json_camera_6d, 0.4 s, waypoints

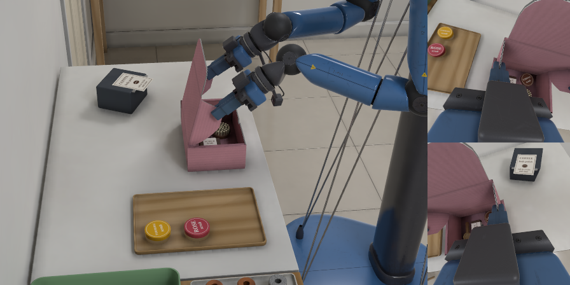R -13 -189 1805, -81 51 31, -5 -57 82, 2. L 9 -75 1646, -80 56 23, -18 -59 79, 2. Base. Camera 1072, 2 -81 -58
{"right": {"position": [-0.013, -0.189, 1.805], "rotation": [-0.590, -0.643, -0.488, -0.050, -0.574, 0.817], "gripper": 0.002}, "left": {"position": [0.009, -0.075, 1.646], "rotation": [-0.576, -0.586, -0.570, -0.182, -0.588, 0.788], "gripper": 0.002}, "base": [0.000, 0.000, 0.000]}

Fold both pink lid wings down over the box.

{"right": {"position": [0.011, -0.169, 1.825], "rotation": [-0.325, -0.775, -0.541, -0.052, -0.557, 0.829], "gripper": 0.000}, "left": {"position": [0.034, -0.053, 1.664], "rotation": [-0.309, -0.718, -0.623, -0.172, -0.602, 0.779], "gripper": 0.000}, "base": [0.000, 0.000, 0.000]}
